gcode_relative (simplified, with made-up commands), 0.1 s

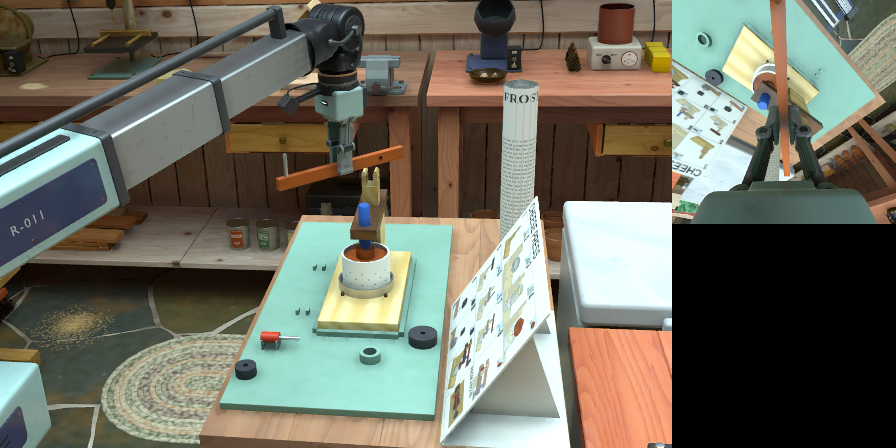R 748 -384 957, 0 0 -100, 75 66 0, 10. Base. Camera -651 -623 1487, 90 16 -41, 16 -99 -5

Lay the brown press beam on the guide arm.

G91 G1 X0.1 Y-4.0 Z0.3 A0.0 B0.0 C7.0 S0.0
